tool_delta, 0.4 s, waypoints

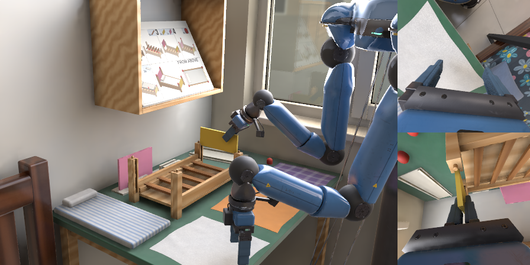R 126 490 1546, -52 77 37, -59 0 -81, 11. L 122 613 953, 0 100 0, 10 0 -99, 94. Base. Camera 1399, 1 29 96, 100 -2 0

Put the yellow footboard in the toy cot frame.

R505500505500500500489 B500500500
